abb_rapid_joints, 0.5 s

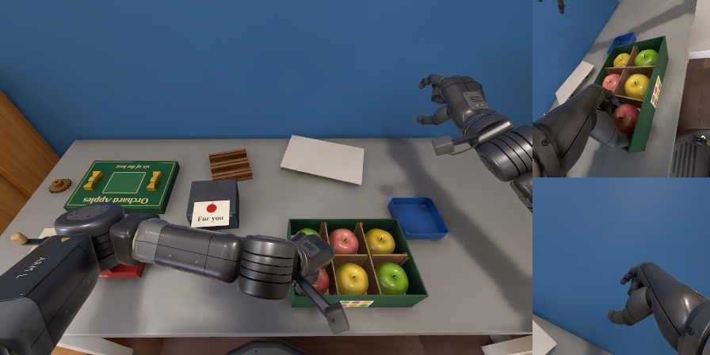R joints 28 60 -17 107 20 -26 44, 600 -362 261, 78 8 -62, 61 6 79, 39, tips 15 10 125, 15 84 125, 6 44 74, -10 40 66, -21 39 59. L joints 61 15 -88 126 30 -81 63, 278 -98 58, -6 -6 -100, -71 71 0, 40, tips 15 -9 124, 15 -82 126, 6 -45 63, -10 -42 56, -22 -42 51. Torso joints 283. Base. Head 0 46. Camera 96 -3 571, 66 0 -75, 0 -100 0
T_ROB_R: MoveAbsJ [27.8,59.6,-17.0,107.5,19.5,-26.5,43.8], vmax, fine, tool0;
T_ROB_R: g_MoveTo 39.0;
T_ROB_R: Set_thumb [15.2,9.6,124.6];
T_ROB_R: Set_index [14.9,83.7,125.4];
T_ROB_R: Set_middle [6.3,43.5,74.4];
T_ROB_R: Set_ring [-9.8,40.1,65.8];
T_ROB_R: Set_little [-21.3,39.0,59.2];
T_ROB_L: MoveAbsJ [60.9,14.8,-87.5,126.4,30.4,-81.5,63.0], vmax, fine, tool0;
T_ROB_L: g_MoveTo 39.7;
T_ROB_L: Set_thumb [15.4,-9.1,124.4];
T_ROB_L: Set_index [14.9,-82.4,125.6];
T_ROB_L: Set_middle [6.2,-45.3,62.8];
T_ROB_L: Set_ring [-10.5,-42.1,56.0];
T_ROB_L: Set_little [-22.2,-42.1,51.0];
Set_torso [282.9];
Set_base [0.0,0.0,0.0];
Set_head [-0.1,45.7];

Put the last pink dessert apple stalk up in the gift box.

T_ROB_R: g_MoveTo 38.6;
T_ROB_R: Set_thumb [15.2,9.3,124.6];
T_ROB_R: Set_index [14.9,83.6,125.4];
T_ROB_R: Set_middle [6.3,43.7,74.2];
T_ROB_R: Set_ring [-9.9,40.0,65.9];
T_ROB_R: Set_little [-21.3,38.9,58.9];
T_ROB_L: MoveAbsJ [63.0,14.0,-84.8,128.0,33.8,-84.3,63.2], vmax, fine, tool0;
T_ROB_L: g_MoveTo 41.4;
T_ROB_L: Set_thumb [15.5,-8.1,124.4];
T_ROB_L: Set_index [15.0,-83.7,125.6];
T_ROB_L: Set_middle [6.2,-45.4,62.8];
T_ROB_L: Set_ring [-10.2,-41.9,56.2];
T_ROB_L: Set_little [-21.8,-42.1,50.9];
Set_base [0.1,0.1,0.0];
Set_head [-0.1,45.8];
